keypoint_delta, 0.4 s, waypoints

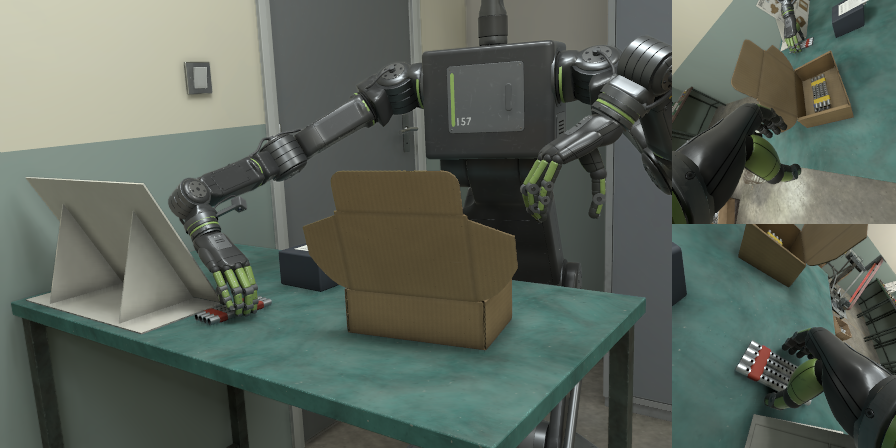R -215 379 1227, 1 100 1, 67 0 -74, 77, tips 15 1 124, 21 93 126, 4 93 125, -13 94 122, -28 95 107. L 319 187 950, 0 100 0, 99 0 -15, 60, tips 15 -9 124, 21 -84 125, 4 -84 125, -12 -85 122, -28 -87 110. Base. Camera 399, -1 19 98, 100 6 0

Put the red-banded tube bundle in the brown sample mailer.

R500510500503499496497499503t500500500i500499500m500500500r500500500l500500500 L500500500505500499496500501t500500500i500501500m500500500r500500500l500500500
